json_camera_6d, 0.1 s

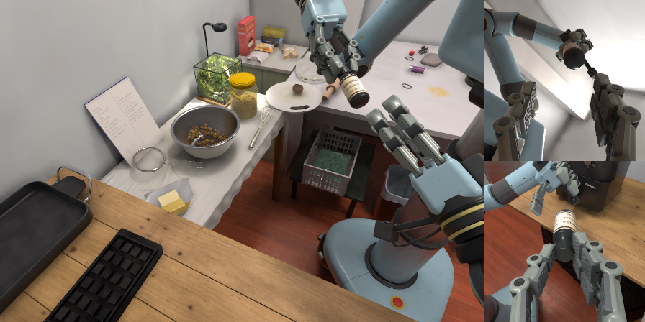R 173 -154 460, 18 92 -34, -98 14 -14, 19. L 218 -61 388, -23 -79 57, -75 -23 -61, 60. Camera 670, -5 -70 -71
{"right": {"position": [0.173, -0.154, 0.460], "rotation": [0.076, -0.359, -0.930, -0.980, 0.143, -0.136], "gripper": 0.019}, "left": {"position": [0.218, -0.061, 0.388], "rotation": [-0.616, 0.573, 0.541, -0.754, -0.231, -0.615], "gripper": 0.060}}

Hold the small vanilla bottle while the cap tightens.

{"right": {"position": [0.119, -0.139, 0.473], "rotation": [0.141, -0.322, -0.936, -0.987, 0.028, -0.159], "gripper": 0.000}, "left": {"position": [0.220, -0.051, 0.381], "rotation": [-0.616, 0.570, 0.544, -0.754, -0.228, -0.616], "gripper": 0.060}}
